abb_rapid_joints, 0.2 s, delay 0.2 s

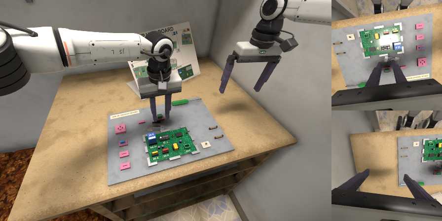R joints 114 38 -121 68 114 -84 23, 569 -319 160, 0 0 -100, 0 100 0, 128. L joints 101 3 -108 68 -73 79 -107, 512 -12 89, -1 0 -100, -20 98 0, 37. Torso joints 374. Base. Head -4 46. Camera 150 -6 494, 69 -5 -72, -7 -100 0
T_ROB_R: MoveAbsJ [114.5,38.0,-121.3,67.7,113.6,-83.5,23.0], vmax, fine, tool0;
T_ROB_R: g_MoveTo 128.0;
T_ROB_L: MoveAbsJ [100.7,3.1,-107.5,68.0,-73.0,78.8,-106.7], vmax, fine, tool0;
T_ROB_L: g_MoveTo 37.0;
Set_torso [373.9];
Set_base [0.0,0.0,0.0];
Set_head [-3.9,46.1];

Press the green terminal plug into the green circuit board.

T_ROB_L: MoveAbsJ [96.4,-2.4,-107.6,50.4,-73.5,80.4,-117.9], vmax, fine, tool0;
